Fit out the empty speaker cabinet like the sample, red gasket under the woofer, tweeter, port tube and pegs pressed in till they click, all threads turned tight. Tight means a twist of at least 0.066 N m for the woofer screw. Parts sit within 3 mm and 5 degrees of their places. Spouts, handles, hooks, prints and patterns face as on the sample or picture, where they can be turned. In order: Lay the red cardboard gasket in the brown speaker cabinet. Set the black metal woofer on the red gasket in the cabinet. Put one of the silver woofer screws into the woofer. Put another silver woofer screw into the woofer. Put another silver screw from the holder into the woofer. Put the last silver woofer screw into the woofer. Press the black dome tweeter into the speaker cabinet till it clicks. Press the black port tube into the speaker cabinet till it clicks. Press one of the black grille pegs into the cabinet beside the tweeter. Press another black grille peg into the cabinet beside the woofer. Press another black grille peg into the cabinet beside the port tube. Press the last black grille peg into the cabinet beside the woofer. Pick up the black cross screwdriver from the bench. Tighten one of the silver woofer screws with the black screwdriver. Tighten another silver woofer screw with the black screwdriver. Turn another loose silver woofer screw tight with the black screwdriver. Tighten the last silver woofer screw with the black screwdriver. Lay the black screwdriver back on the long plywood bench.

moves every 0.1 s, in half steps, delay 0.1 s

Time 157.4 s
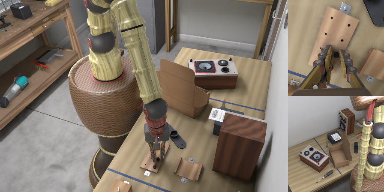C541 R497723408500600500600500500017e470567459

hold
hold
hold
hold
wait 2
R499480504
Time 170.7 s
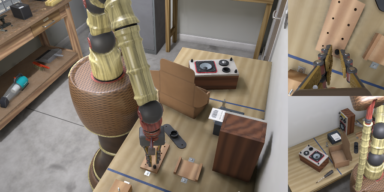C541 R492718399500600500600500499017e466566457

hold
R501504503
R503512502
R503518502
R502516501
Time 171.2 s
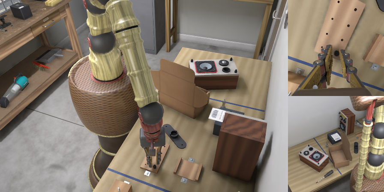C541 R493721399500600501600500499017e467568456

R499510502
R498504503
R498500503
hold
R499498502500500500492
hold
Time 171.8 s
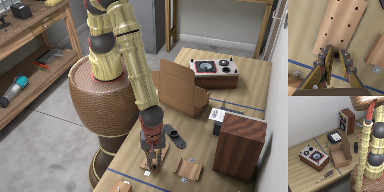C541 R493723399500600500600500499017e467569455

hold
hold
hold
hold
hold
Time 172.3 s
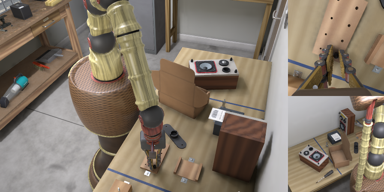C541 R493723399500600500600500499009e467569455

R498498503500500500497
hold
hold
hold
hold
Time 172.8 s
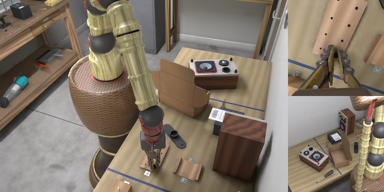C541 R493723399500600500600500499008e467569455

R498480503
R499460504
R503446509
R507440522
R516430544
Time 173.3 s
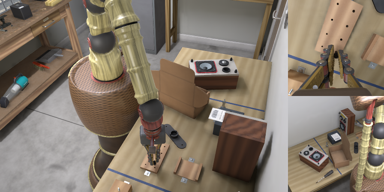C541 R493714401500600500600500499008e465563461

R525416563500498500500
R533404580500490500500
R536398589500482500500
R537398592502478501500
R538398591502478501500
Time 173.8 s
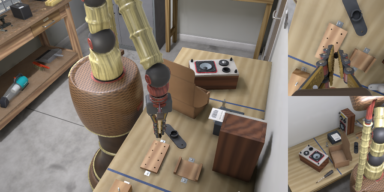C541 R502690422500600499599500510008e460548485

R542398588503476499500
R542398588503476499500
R544400589503476499500
R545400591503478499500
R546402593503478499500
